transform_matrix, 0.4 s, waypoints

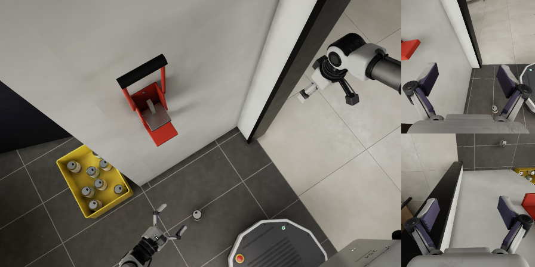R 564 -247 1312, 0 0 -100, 0 100 0, 96. L 508 306 987, 28 -91 -31, -93 -17 -33, 96. Camera 407 262 2206, 25 -16 -96, -54 -84 0
right matrix: -1.000 0.000 -0.001 0.564 0.000 1.000 -0.002 -0.247 0.001 -0.002 -1.000 1.312; gripper: 0.096
left matrix: -0.245 -0.928 0.282 0.508 -0.385 -0.174 -0.906 0.306 0.890 -0.331 -0.314 0.987; gripper: 0.096

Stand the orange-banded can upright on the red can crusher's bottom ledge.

right matrix: -1.000 0.000 -0.001 0.564 0.000 1.000 -0.001 -0.247 0.001 -0.001 -1.000 1.312
left matrix: 0.042 -0.796 0.604 0.477 -0.308 -0.586 -0.750 0.288 0.950 -0.155 -0.270 0.851
